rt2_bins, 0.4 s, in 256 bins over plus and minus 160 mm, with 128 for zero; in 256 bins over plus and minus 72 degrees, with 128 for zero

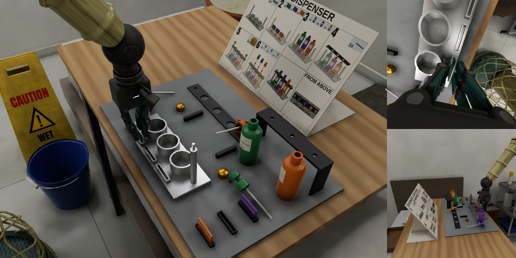R 646 -46 63, 0 -1 -100, -97 -23 0, 14. Camera 592 -685 653, 22 69 -69, 95 -30 0

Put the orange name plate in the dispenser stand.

0 128 128 132 128 128 128 223
